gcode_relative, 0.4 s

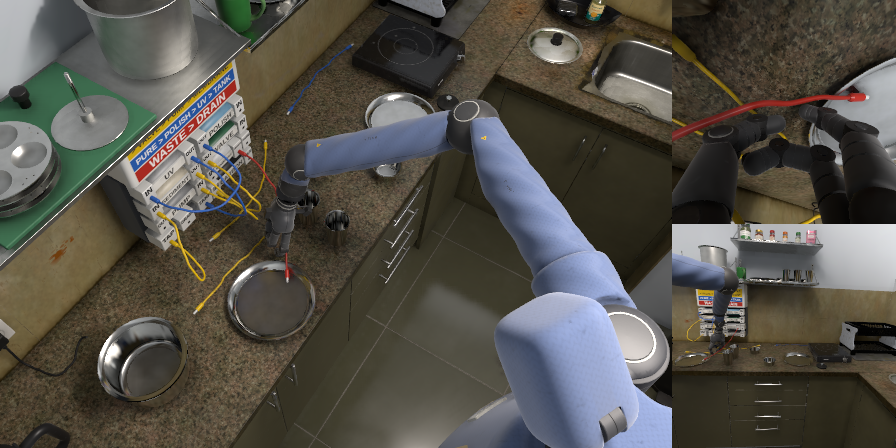R 921 -159 47, 13 28 -95, -87 48 3, 0, tips 0 -10 169, 15 29 178, -15 -25 119. Base. Camera 128 312 1502, 41 -37 -83, -67 -74 0

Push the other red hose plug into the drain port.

G91 G1 X-2.9 Y-3.4 Z-1.6
